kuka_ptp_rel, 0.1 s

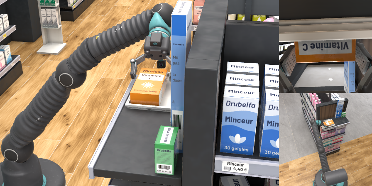R joints 45 31 30 -65 102 -116, 317 -551 1054, -62 -63 -47, 72 -70 0, 96. Torso joints 149. Camera -324 -1508 1629, 47 75 -47, 84 -54 -3

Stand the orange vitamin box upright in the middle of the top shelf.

GRIP(69.0)
